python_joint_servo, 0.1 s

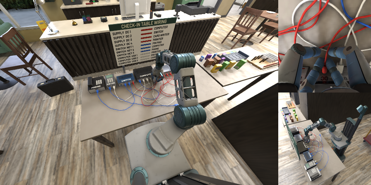R joints 71 -63 46 78 -1 54 -53, 592 -216 33, 4 1 -100, 69 72 3, 21, tips 0 -25 158, 25 0 157, 0 15 158, -12 0 158. Torso joints 577. Base. Head -17 54. Camera 9 142 719, 56 -17 -81, -30 -95 0
arm.servo_j([1.238, -1.104, 0.805, 1.362, -0.021, 0.934, -0.920])
arm.gripper.move(0.021)
arm.move_thumb(0.000, -0.025, 0.158)
arm.move_index(0.025, 0.000, 0.157)
arm.move_middle(0.000, 0.015, 0.158)
arm.move_ring(-0.012, 0.000, 0.158)
torso.move(0.577)
base.move(0.000, 0.000, 0.000)
head.move(-0.301, 0.941)

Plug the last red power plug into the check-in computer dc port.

arm.servo_j([1.223, -1.092, 0.816, 1.340, -0.014, 0.926, -0.915])
arm.gripper.move(0.022)
arm.move_middle(0.000, 0.017, 0.158)
arm.move_ring(-0.008, 0.000, 0.158)
head.move(-0.300, 0.941)
